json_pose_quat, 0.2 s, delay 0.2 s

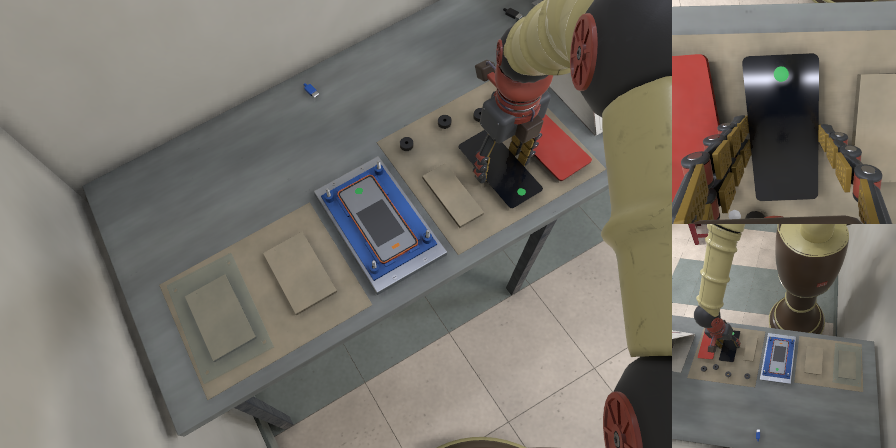R 374 -559 29, -1 1 -100, 44 90 0, 70. Base. Camera 236 -27 900, 33 -29 -90, -82 -55 -13
{"arm": {"position": [0.374, -0.559, 0.029], "rotation": [0.004, -0.225, -0.974, -0.003], "gripper": 0.070}, "base": [0.000, 0.000, 0.000]}

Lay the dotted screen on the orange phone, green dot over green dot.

{"arm": {"position": [0.374, -0.559, 0.040], "rotation": [0.005, -0.221, -0.975, -0.003], "gripper": 0.062}}
